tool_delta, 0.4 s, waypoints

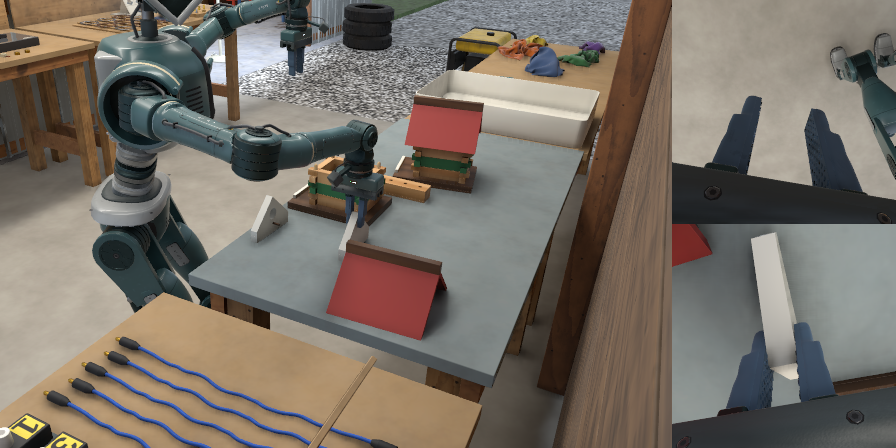R 69 659 1275, 0 100 -1, -90 0 44, 17. L -105 454 1853, -1 100 0, -45 0 -89, 35. Base. Camera 736, 2 47 89, 100 -4 0

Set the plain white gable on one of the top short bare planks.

R488502413500500500483 L500500500 B500500500
